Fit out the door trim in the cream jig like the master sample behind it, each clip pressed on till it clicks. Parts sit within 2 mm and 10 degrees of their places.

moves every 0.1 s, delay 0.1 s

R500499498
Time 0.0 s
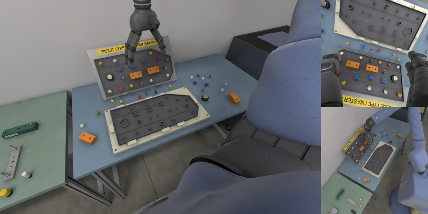C548 R482579400500600500419500442152t500408677i515590678m485590678e582459366 E464548

B500500496
B500500484
B500500468
B500500453
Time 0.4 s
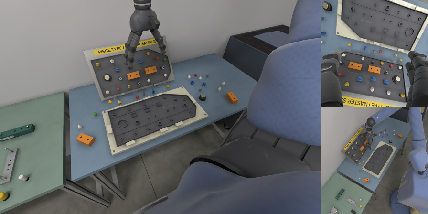C548 R482579399500600500419500442152t500408677i515590678m485590678e583459365 E464548

B500500441
B500500432
B500500427
B500500426
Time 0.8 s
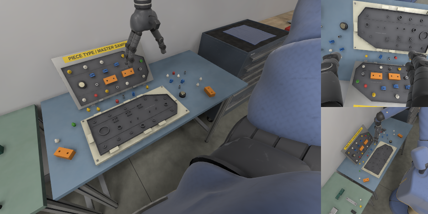C548 R482579399500600500419500441152t500408677i515590678m485590678e583460365 E464548

B500500429
B500500437
R499498499 B500500448
B500500462
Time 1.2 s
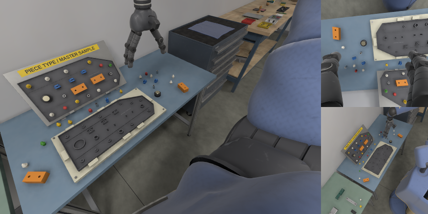C548 R482579400500600499419499441152t500408677i515590678m485590678e582460366 E464548

B500500478
hold
hold
hold
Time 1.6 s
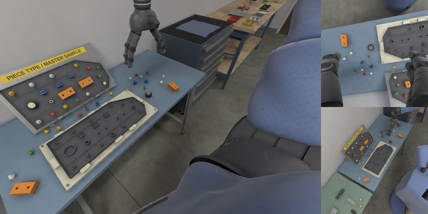C548 R482579400500600500419500441152t500408677i515590678m485590678e582459366 E464548

hold
hold
B500500500 E509499
E533495
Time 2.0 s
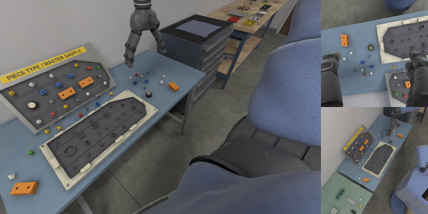C548 R483579400500600500419500442152t500408677i515590678m485590678e583459365 E464548

E566491
E596486
E611484
E605485
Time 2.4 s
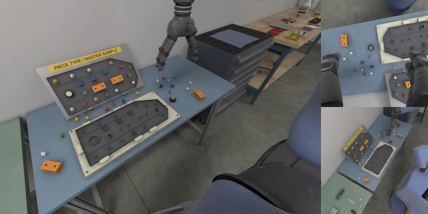C546 R527580397500600500406500465152t500408677i515590678m485590678e615460337 E479546

E579489
hold
hold
hold
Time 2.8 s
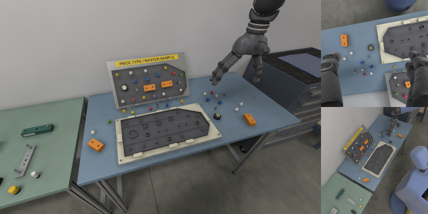C543 R578580378500600500400500498152t500408677i515590678m485590678e642461293 E498543

hold
hold
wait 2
R507501498501502500500t500508500i500492500m500492500
R517503498502504500500t500512500i500488500m500488500
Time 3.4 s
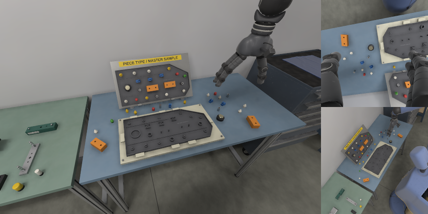C543 R579580377500600500400500498152t500408677i515590678m485590678e643461291 E498543

R530506496503507500500t500511500i500489500m500489500
R539508494504509501500t500509499i500490499m500490499
R545510491505511501500t500507500i500489500m500489500
R549511489505512501500t500506500i500489500m500489500
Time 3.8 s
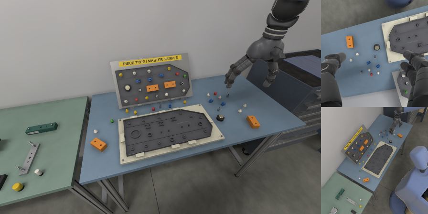C543 R593584376499600504400498509129t500423677i515574678m485574678e655469281 E498543

R550512487505513502500t500506500i500488500m500488500e544541464
R550513484505513503500t500507500i500489500m500489500
R549514482504513504500t500507500i500489500m500489500
R545513481503512505500t500508500i500488500m500488500
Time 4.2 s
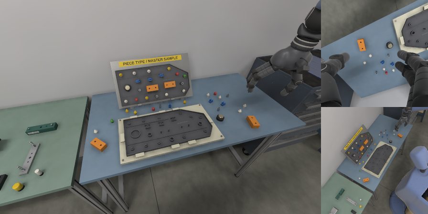C543 R614590370495599512404492527106t500431677i515560678m485560678e673488264 E498543

R536511483503510505500t500509500i500488500m500488500
R525509486502507504500t500509500i500488500m500488500
R520507488501506503500t500509500i500488500m500488500
R519507488501506503500t500509500i500488500m500488500
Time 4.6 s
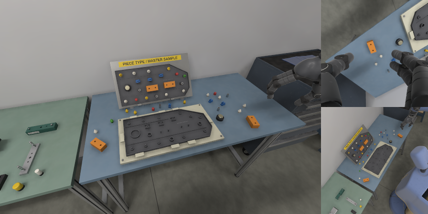C543 R627595365489598517409483538082t500441677i515546678m485546678e684509252 E498543

R517507489501505504500t500509500i500489500m500489500
R512506491500504504500t500511500i500495500m500495500
R508504494500502503500t500511500i500496500m500496500
R504503496500502502500t500512500e505523495
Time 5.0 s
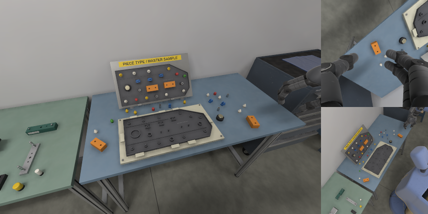C543 R633598361484597519413477544061t500451677i515535678m485535678e689524247 E498543

R503503496500502502500t500504499i500495499m500495499e503516494
R504503495500502502500t500502500i500499500m500499500e502511492
R504504495500501503500t500503499i500498499m500498499
R504503496500501503500t500512497i500493498m500493498
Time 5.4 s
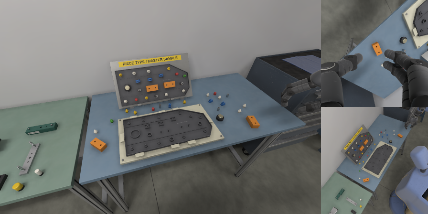C543 R635600359481596519415474546049t500461677i515532678m485532678e691533243 E498543

R503504497500501503500t500504500i500501500m500501500
R503503496500502503500i500503501m500503501
R502506496500501505500e499492483
R495516500500499510500e499495487
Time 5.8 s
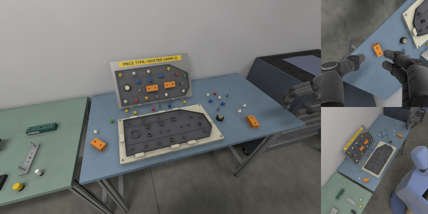C543 R637603358476595520417469547044t500466676i515532678m485532678e691531238 E498543

R487525506500496513500e501506496
R480525512499493511500e504524514
R475520516499492508500e505545529
R474516515499492505500
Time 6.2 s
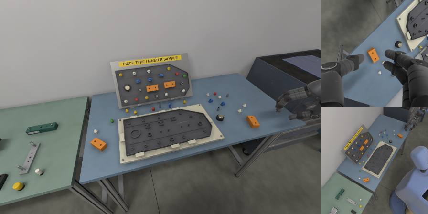C543 R631612362461590516420457542045t500465677i515533678m485533678e692541243 E498543

R483509509500494502500
R491502503
R495498500500498500500
R495499500
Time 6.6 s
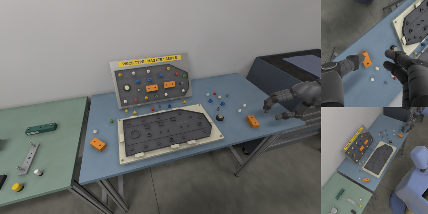C543 R625616365456589513419455537045t500465677i515533678m485533678e692552249 E498543

R496501502500499500500
R496501503500498499500
R496501502e500508507
R495501501500499500500
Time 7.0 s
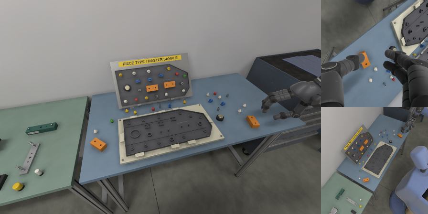C543 R624616366456589512418455534045t500465677i515533678m485533678e692558254 E498543

R496500500500499500500
R496500500500498500500
R496500502
R496500502500499499500
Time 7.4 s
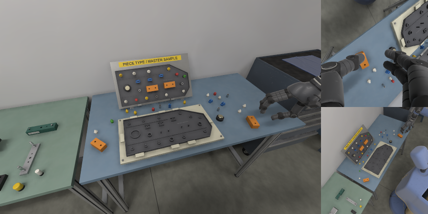C543 R622618367456589511417455533045t500465677i515533678m485533678e692560256 E498543

R495501501499498499500
R495499501
R495500501500498500500
R496500501
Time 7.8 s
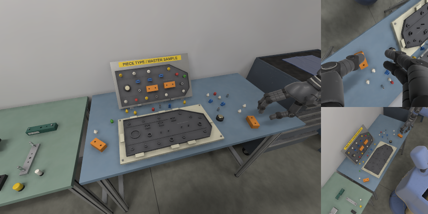C543 R621618368457590509416456531045t500465677i515533678m485533678e691560258 E498543

R496501501500499500500
R496500501500498500500
R496500502
R496500502500499500500
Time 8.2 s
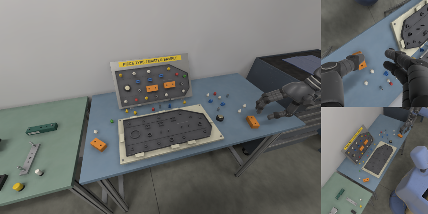C543 R620619369456589508415456529045t500465677i515533678m485533678e691560260 E498543

R495501501500499499500
R495500501500498499500
R495500501
R495500502500498500500
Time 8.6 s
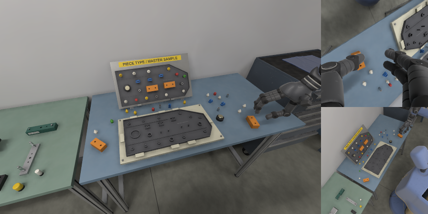C543 R618620370457590507414457528045t500465677i515533678m485533678e691559262 E498543

R494501503500497499500
R494500504500497498500
R495500503500497498500
R496500502500497498500
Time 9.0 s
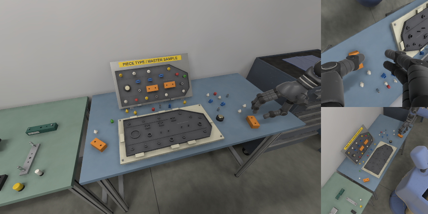C543 R616621371458591505413458524045t500465677i515533678m485533678e690558266 E498543

R496500502500497498500
R495500503500497498500
R494501503500497498500
R494500503500497497500
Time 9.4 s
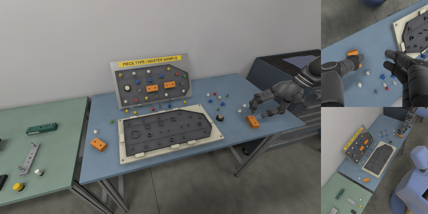C543 R615621372460592504411460521045t500465677i515533678m485533678e689556269 E498543

R495500503500497497500e497483507
R495500504500497497500e497480508
R496501505500496495500e496481513
R497500506500494493500e494479518
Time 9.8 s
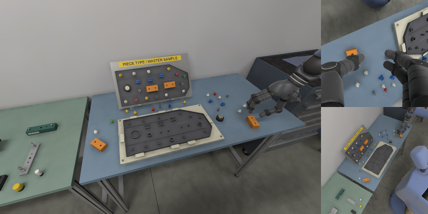C543 R614622374463593502408464517045t500465677i515533678m485533678e688549274 E498543

R497498507500494492500e494476518
R499501506500494492500e493481518
R505501507501495490500e492478517
R510502507501494488500e491473517
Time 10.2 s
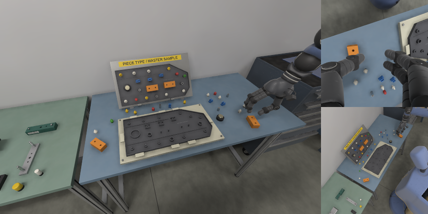C543 R614622377472596499404472510045t500465677i515533678m485533678e686542279 E498543

R515504506501495486500e490473517
R520507505501496483500e489473517
R519515504501497485500e492481513
R515524502501499490500e496496509
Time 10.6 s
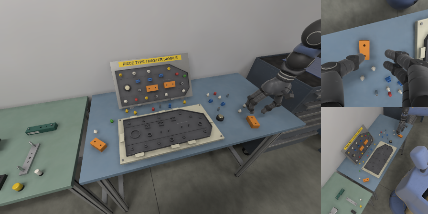C543 R622625380494600499400494502045t500465677i515533678m485533678e681529288 E498543

R508529500501500495500e500506504
R503528499
R500520499
R498513499
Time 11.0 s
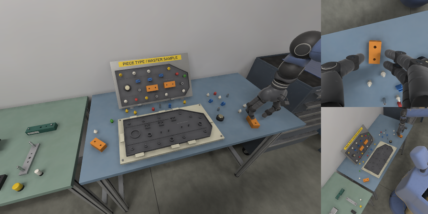C543 R626637380500600500400500501045t500465677i515533678m485533678e681531290 E498543

R498507499
hold
R499499499
hold
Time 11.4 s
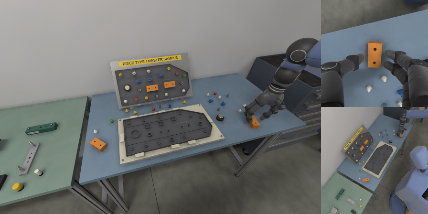C543 R626640381500600500400500501045t500465677i515533678m485533678e681532290 E498543

hold
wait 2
R498497498
hold
hold
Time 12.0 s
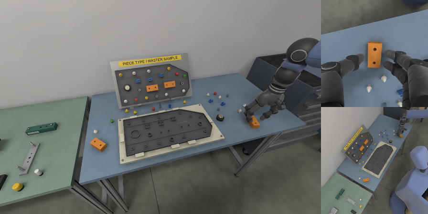C543 R625640380500600500400500501045t500465677i515533678m485533678e681532290 E498543

R499498499
hold
R499499499
R499502501500499500500
R499507502500498500500
R499511502
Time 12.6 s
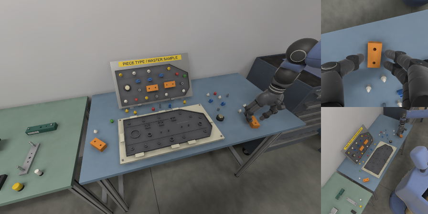C543 R625642381500600500400500500045t500465677i515533678m485533678e681532291 E498543

R499514500t500504500i500496500m500496500
R499511499t500505500i500495500m500495500
R499506499t500505500i500495500m500495500
R499501499t500505500i500495500m500495500
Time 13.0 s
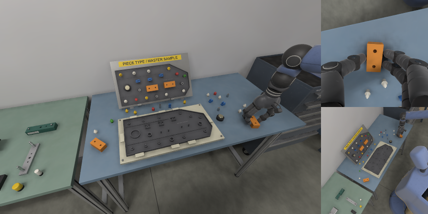C543 R625647381500600500400500500037t500470677i515529678m485529678e680534292 E498543

R499499499t500505500i500495500m500495500
Rt500501500i500495500m500495500
Rt500506498i500495498m500495498
Rt500514495i500490496m500490496
Rt500521492i500486495m500486495
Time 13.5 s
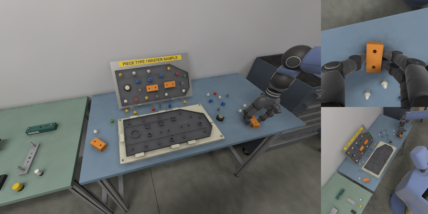C543 R625647381500600500400500500031t500472677i515526678m485526678e680534292 E498543

R499496499
R499492499i500486496m500486496
R499486499
R499482499e500494498
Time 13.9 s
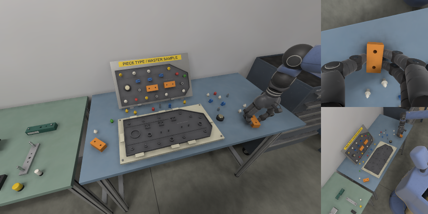C543 R625645381500600500400500500030t500473676i515526678m485526678e681533291 E498543

R499482499
R499485499
R499491499
hold
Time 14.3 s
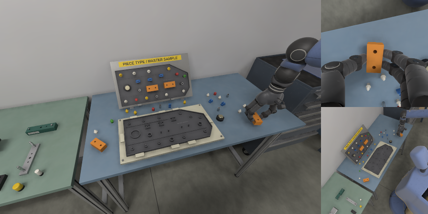C543 R626639381500600500400500500030t500473676i515526678m485526678e681532290 E498543

hold
hold
R498492498500503500500
R495485498500508500500
R487477498500512500500
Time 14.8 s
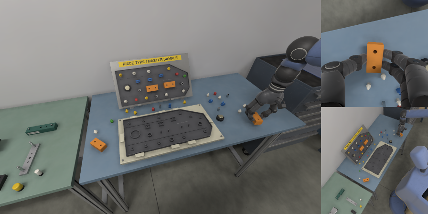C543 R625638381500600500400500503030t500473676i515526678m485526678e681531290 E498543

R477475497500515500500
R464481496500516500500e492489513
R456491494500517500500e489488518
R449497494500517500500e486489524
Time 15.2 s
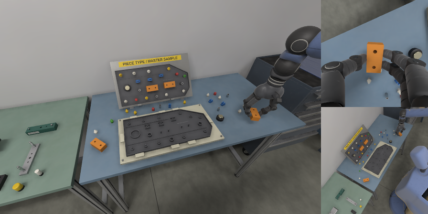C543 R614630380500600501403500524030t500473676i515526678m485526678e677526295 E498543

R445498494500516501500e484491527
R442498493500516501500e482492530
R442498492500516501500e480491531
R442498493500517501500e477488532
